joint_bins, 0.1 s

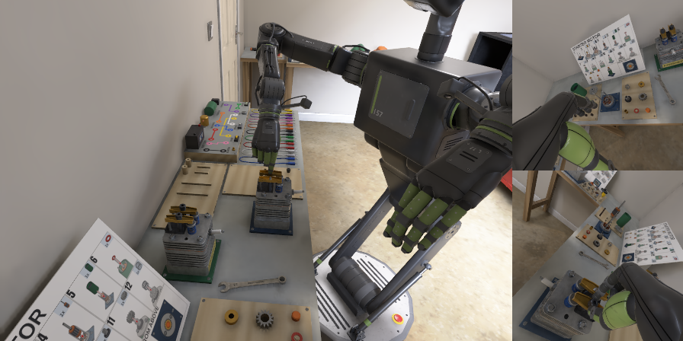R joints 109 49 -117 120 85 -36 15, 425 -95 176, 1 0 -100, 52 85 1, 1, tips 14 36 124, 16 59 126, 6 44 66, -9 40 59, -21 40 53. L joints 55 71 -16 123 76 -102 37, 405 344 339, 0 0 -100, -100 0 0, 96, tips 15 12 123, 21 -106 124, 4 -106 125, -13 -107 122, -28 -104 102. Torso joints 443. Base. Camera 780 530 652, -36 -74 -56, -90 43 2

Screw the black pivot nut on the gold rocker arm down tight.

127 125 128 135 100 116 174 0 128 128 128 128 128 128 128 128 126 127 129 127 128 129 127 126 129 129 129 128 129 128 255 128 128 128 128 128 128 128 128 128 128 128 128 128 128 128 129 128 128 128
